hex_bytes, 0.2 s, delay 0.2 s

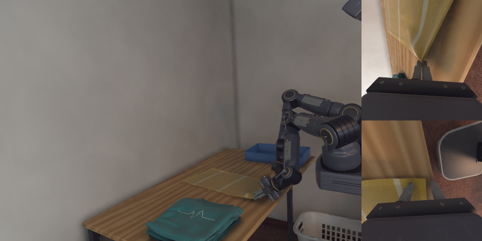R 516 628 1508, -5 100 5, 67 7 -74, 46. L 326 611 1336, -63 61 48, 49 79 -37, 3. Base. Camera 1404, -1 15 99, 100 8 0

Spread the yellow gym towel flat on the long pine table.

7FE7E9812800800800A69800800800800800800FE2800800800
